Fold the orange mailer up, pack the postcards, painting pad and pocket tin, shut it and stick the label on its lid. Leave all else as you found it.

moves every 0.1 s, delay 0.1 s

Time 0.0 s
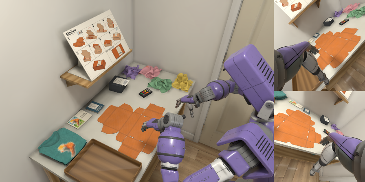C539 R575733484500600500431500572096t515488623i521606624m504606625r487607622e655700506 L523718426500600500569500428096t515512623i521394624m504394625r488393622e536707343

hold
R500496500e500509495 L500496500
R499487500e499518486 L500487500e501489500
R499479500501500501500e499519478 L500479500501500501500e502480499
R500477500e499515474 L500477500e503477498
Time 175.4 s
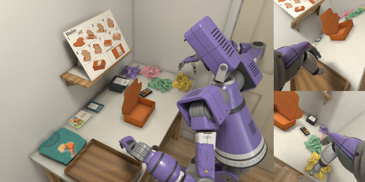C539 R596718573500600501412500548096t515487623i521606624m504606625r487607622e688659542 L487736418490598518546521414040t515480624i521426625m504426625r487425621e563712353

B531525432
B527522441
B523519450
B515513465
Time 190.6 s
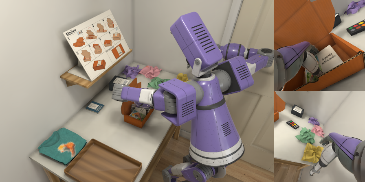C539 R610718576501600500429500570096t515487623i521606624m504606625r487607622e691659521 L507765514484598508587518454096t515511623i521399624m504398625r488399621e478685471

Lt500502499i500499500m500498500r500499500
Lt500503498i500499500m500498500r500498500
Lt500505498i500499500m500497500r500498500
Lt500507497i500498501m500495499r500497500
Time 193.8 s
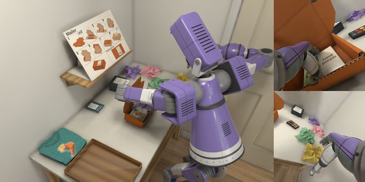C539 R610718576501600500429500570096t515487623i521606624m504606625r487607622e691659521 L508763513469594516583535456096t515512622i521400626m504400626r488399622e483689475

L500501500501500501500
L500502500
L501503500
L501504500500500501500
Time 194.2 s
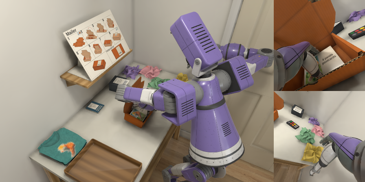C539 R610718576501600501429500570096t515487623i521606624m504606625r487607622e691659521 L508763513468593517583536456096t515512622i521399626m504399626r488399622e483690475

L500504499500500502500
L499505499t501475503i499515502m500511500
L499504500t500508500i500490497m500496500r500501499
Lt499511499i500489497
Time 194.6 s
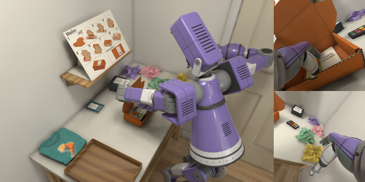C539 R610718576501600501429500570096t515487623i521606624m504606625r487607622e691659521 L508764513468593517582536456066t515494626i520417629m504410625r488402623e483690475

Lt499513498i501488497
Lt500511498i501492497
Lt500510497i500492497
L500500500500500500500t500508498i500493497
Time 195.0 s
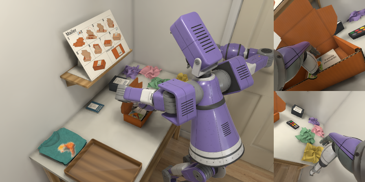C539 R609718576501600500429500570096t515487623i521606624m504606625r487607622e690659521 L507764514468593517582536457083t515502625i521407628m504404625r488403622e483690475

Li500494498
hold
hold
Lt500499500
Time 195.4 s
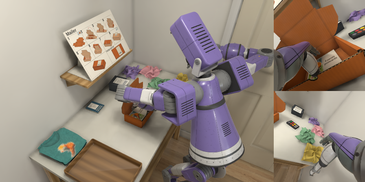C539 R609718576501600500429500570096t515487623i521606624m504606625r487607622e691659521 L507763514469593517583536457090t515509623i521404627m504404625r488403622e483690474

L501501500t500498500
L502503499501500502500t500497500
L502504498t500496501
L501505498500500502500t501496501
Lt501496501
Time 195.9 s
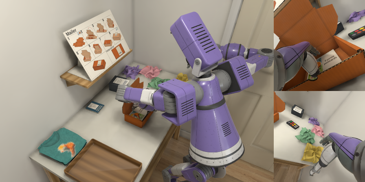C539 R610718576501600501429500570096t515487623i521606624m504606625r487607622e691659521 L508763514468593518582537457088t514507623i521404627m504404625r488403622e483690475

hold
Lt501496501
L499500499
L499488499t501496501
